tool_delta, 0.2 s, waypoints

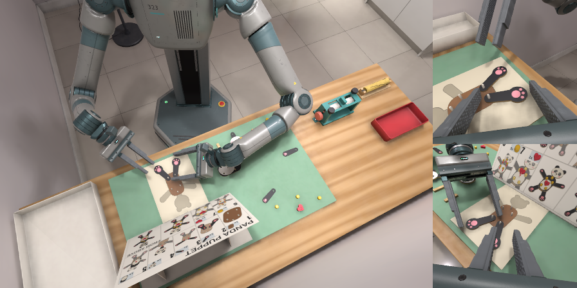R -252 913 296, 66 65 -39, -50 0 -86, 31. L -154 971 315, -85 53 0, 0 0 100, 94. Base. Camera 1005, 1 92 39, 100 -1 0

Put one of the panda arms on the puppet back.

R500500500 L508500494 B500500500
